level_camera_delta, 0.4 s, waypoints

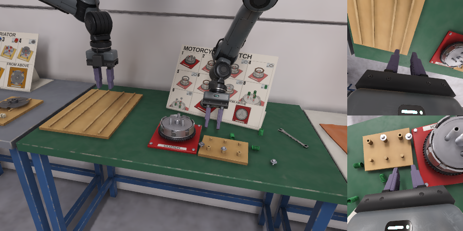R 158 444 782, -14 81 -57, -97 0 23, 32. L -237 311 825, 0 100 0, 99 0 -12, 32. Base. Camera 488, 1 46 89, 100 -3 0

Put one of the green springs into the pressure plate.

R576500493499482499500 L500500500 B500500500
